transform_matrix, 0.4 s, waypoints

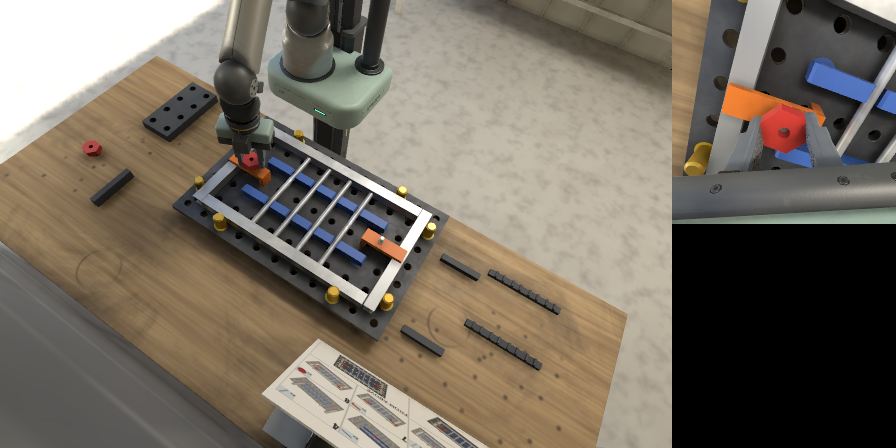R 443 128 97, 0 0 -100, -43 90 0, 37. Base. Camera 829 557 807, -44 -22 -87, -55 83 7
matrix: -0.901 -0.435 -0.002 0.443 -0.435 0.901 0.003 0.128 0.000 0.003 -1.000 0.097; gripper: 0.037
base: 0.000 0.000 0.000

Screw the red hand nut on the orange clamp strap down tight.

matrix: -0.899 -0.438 -0.001 0.443 -0.438 0.899 0.003 0.128 0.000 0.003 -1.000 0.098; gripper: 0.052
